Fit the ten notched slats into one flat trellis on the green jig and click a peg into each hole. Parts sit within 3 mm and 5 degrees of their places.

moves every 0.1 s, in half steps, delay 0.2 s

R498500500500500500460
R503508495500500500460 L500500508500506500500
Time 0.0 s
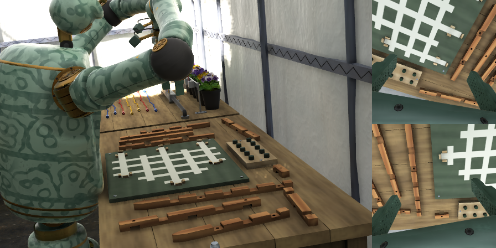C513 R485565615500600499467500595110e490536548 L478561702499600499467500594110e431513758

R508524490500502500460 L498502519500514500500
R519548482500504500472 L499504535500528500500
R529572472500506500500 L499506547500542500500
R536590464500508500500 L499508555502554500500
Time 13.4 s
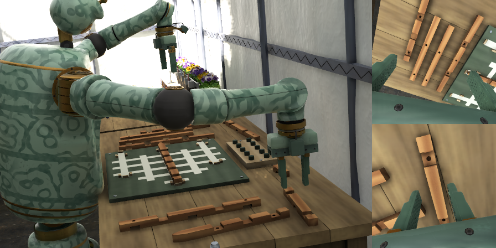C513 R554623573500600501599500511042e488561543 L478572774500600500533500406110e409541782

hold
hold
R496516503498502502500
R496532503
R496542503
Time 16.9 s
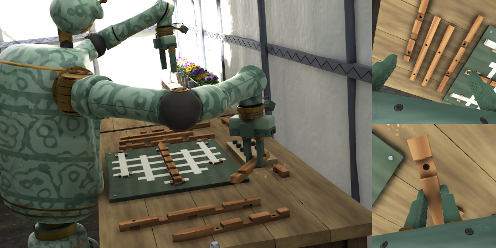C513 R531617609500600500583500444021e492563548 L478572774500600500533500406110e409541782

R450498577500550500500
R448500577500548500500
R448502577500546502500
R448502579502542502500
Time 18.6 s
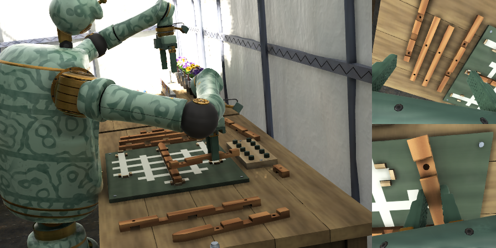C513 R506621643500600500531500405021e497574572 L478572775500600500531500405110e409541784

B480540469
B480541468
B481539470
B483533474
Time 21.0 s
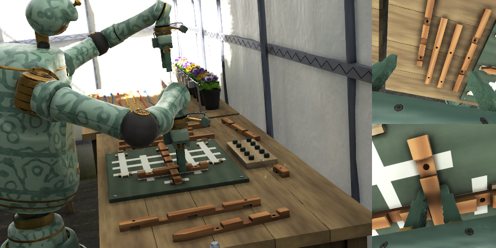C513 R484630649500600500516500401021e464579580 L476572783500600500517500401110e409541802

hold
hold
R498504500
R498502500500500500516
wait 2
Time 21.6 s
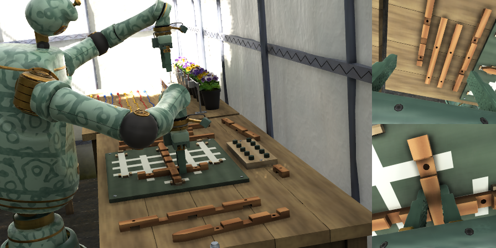C513 R484631649500600500516500401021e464579580 L476572783500600500517500401110e409541802

R500498498
hold
hold
hold
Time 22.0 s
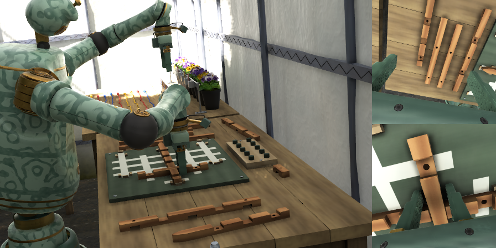C513 R484631649500600500516500401037e464579580 L476572783500600500517500401110e409541802

R498480500
R499460496
R506438476
R513430451500498500505
R523442420
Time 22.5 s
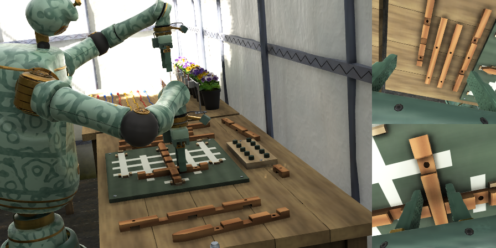C513 R484626649500600500516500401037e464575578 L476572783500600500517500401110e409541802

R528464395500496502500
R532484382500494502500
R533494379500494500500
R533500379498494498500
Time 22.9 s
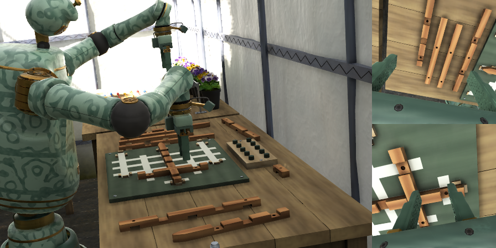C513 R489615631499600501519501402042e457567564 L476572783500600500517500401110e409541802

R534500381498494498500
R533500379498494500500
R531500380498494500500
R531500380500494500500
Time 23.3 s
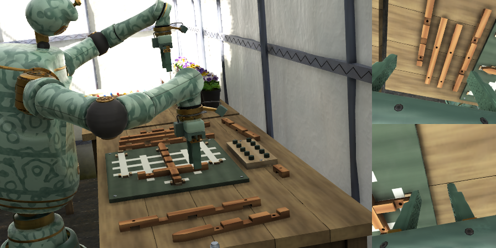C513 R496615606500600500523500403042e446564552 L476572783500600500517500401110e409541802

R533500379500494498500
R533500379498494498500
R532502382498494498500
R530504384498496500500
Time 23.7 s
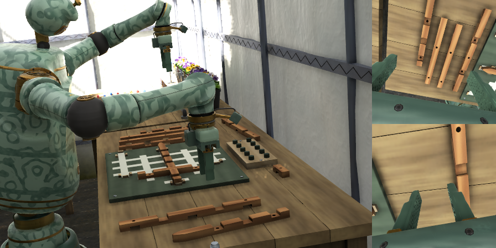C513 R504615581500600501527501404042e439561547 L476572783500600500517500401110e409541802

R531506388500496500500
R528512405
R522520424498498498500
R513526451
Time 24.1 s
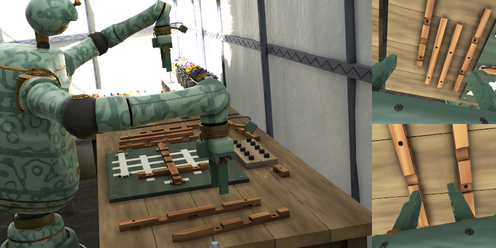C513 R510616557500600501530501405042e439561547 L476572783500600500517500401110e409541802

R507528474
R504518491
hold
hold
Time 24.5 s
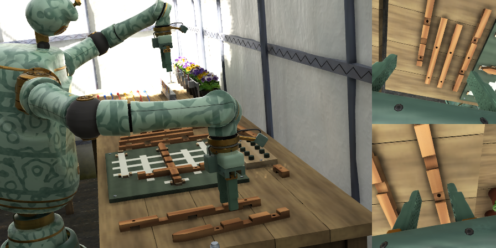C513 R513622548500600500531500405042e441563548 L476572783500600500517500401110e409541802

hold
hold
R498516500
R498532500502500500500
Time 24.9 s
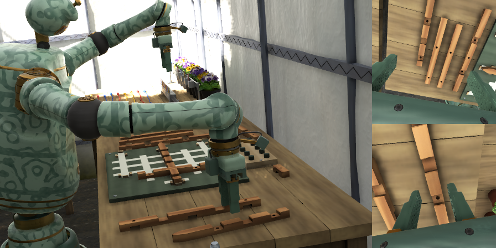C513 R513622548500600500531500405042e441563548 L476572783500600500517500401110e409541802

R498542500
R498542500500500500492
R500534500
R500524500
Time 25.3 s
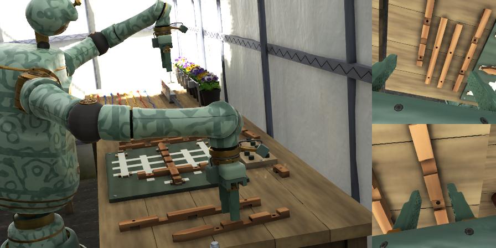C513 R513629548500600501531501405042e441566549 L476572783500600500517500401110e409541802

R498512500
hold
R500498500
R500498500500500500466
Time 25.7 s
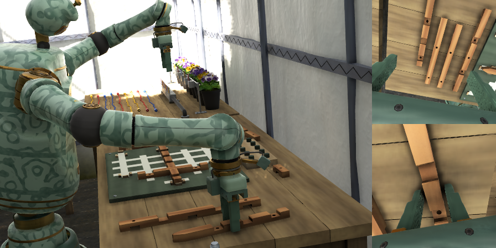C513 R513633548500600500531500405034e441567549 L476572783500600500517500401110e409541802

hold
hold
hold
hold
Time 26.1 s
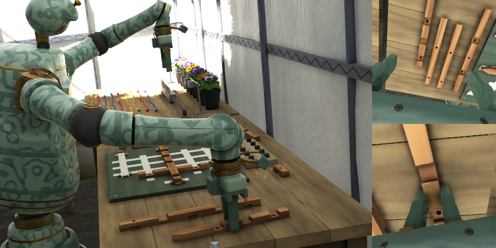C513 R513633548500600500531500405021e442567549 L476572783500600500517500401110e409541802

hold
R500480500
R499458504
R498434521500504500500
R496424542500510500500
R494438575502518500500
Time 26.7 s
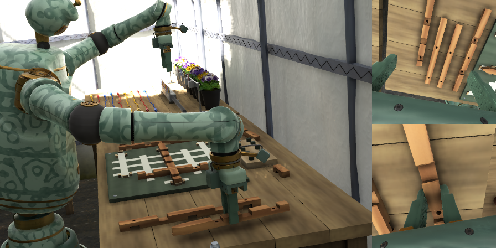C513 R513626549500600500530500405021e441564548 L476572783500600500517500401110e409541802

R493462601502524500500
R494484613500528500500
R494494613500532502500
R493500611500534502500
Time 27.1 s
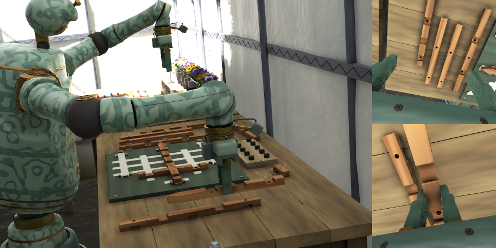C513 R512617568501600500514500401021e442562549 L476572783500600500517500401110e409541802

R493500611502536500500
R493500609502538500500
R493500607502540500500
R494500605500540500500
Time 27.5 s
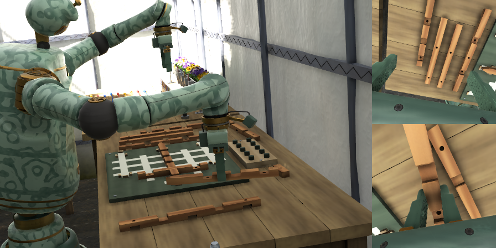C513 R510617591501600500488500401021e448565554 L476572783500600500517500401110e409541802

R492500605500542500500
R492500604500542500500
R492500604502542500500
R494500603502542500500
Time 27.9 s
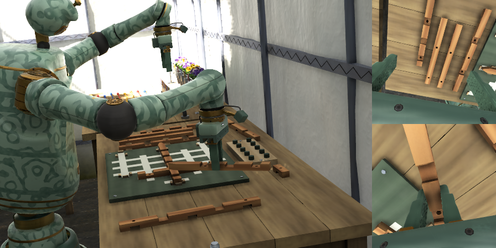C513 R509617613501600500460500409021e456569563 L476572783500600500517500401110e409541802

R494500603500542500500
R492500604500542502500
R492498604500540500500e537504572
R494498603502540500500e533494573
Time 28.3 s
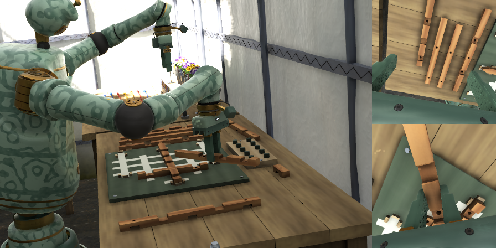C513 R508617634500600500434500425021e465572577 L476572783500600500517500401110e409541802

R494498605502540500500e530492578
R492500605502540500500e527494584
R491500608500538500500e524494589
R491500610500536500500e518490594
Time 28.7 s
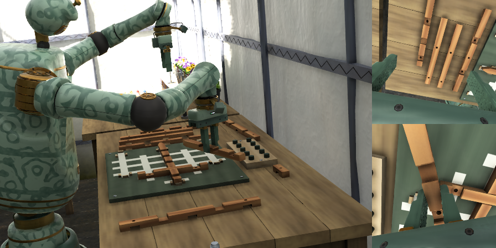C513 R506617656500600500415500447021e471571594 L476572783500600500517500401110e409541802

R493498611500534498500e513488597
R493502609502532498500e505492601
R493506607502528500500e498490602
R493512597502522500500
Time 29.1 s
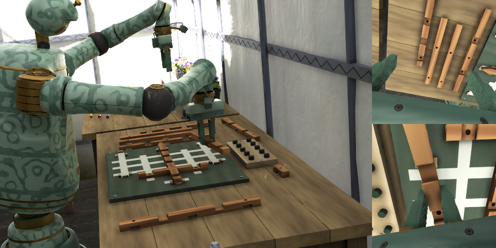C513 R505618679500600499405500470021e474569615 L476572783500600500517500401110e409541802

R493518579502516498500
R496524552502510498500
R499526527
R500518510
